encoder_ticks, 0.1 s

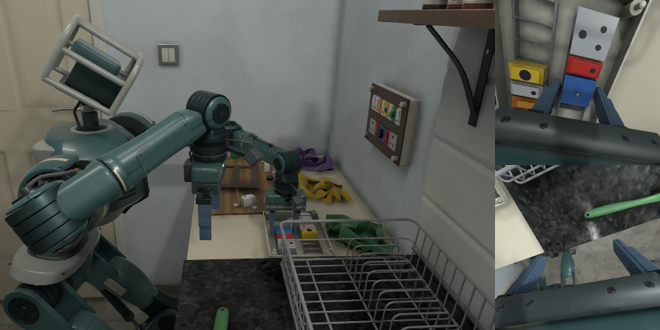R joints 130 61 -98 104 -63 111 -133, 382 -298 249, 0 0 -100, 0 -100 0, 110. L joints 90 13 -89 69 90 -91 -28, 540 41 32, 0 0 -100, -100 -10 0, 54. Torso joints 257. Base. Camera 488 -971 617, -5 93 -36, 100 6 2
3531,2737,934,3233,1328,3313,538,110,3074,2196,1039,2835,3069,1008,1726,54,257,0,0,2048

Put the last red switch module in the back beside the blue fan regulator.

3529,2739,933,3236,1327,3311,538,110,3082,2196,1042,2835,3074,1000,1726,54,259,0,0,2048
